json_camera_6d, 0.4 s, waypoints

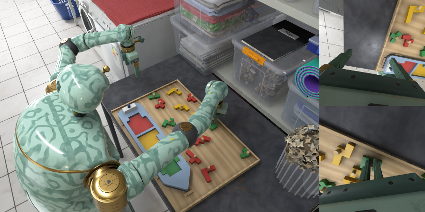R 256 72 1230, 7 67 74, 92 24 -30, 11. L -140 -194 1329, 7 67 74, 51 61 -61, 110. Base. Camera 1014, -7 -67 -74
{"right": {"position": [0.256, 0.072, 1.230], "rotation": [0.377, -0.707, 0.598, 0.923, 0.237, -0.302], "gripper": 0.011}, "left": {"position": [-0.140, -0.194, 1.329], "rotation": [0.857, -0.419, 0.300, 0.510, 0.610, -0.606], "gripper": 0.110}, "base": [0.000, 0.000, 0.000]}

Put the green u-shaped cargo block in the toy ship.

{"right": {"position": [0.243, 0.048, 1.184], "rotation": [0.434, -0.687, 0.583, 0.899, 0.283, -0.335], "gripper": 0.000}, "left": {"position": [-0.140, -0.194, 1.329], "rotation": [0.857, -0.419, 0.299, 0.510, 0.610, -0.606], "gripper": 0.110}, "base": [0.000, 0.000, 0.000]}
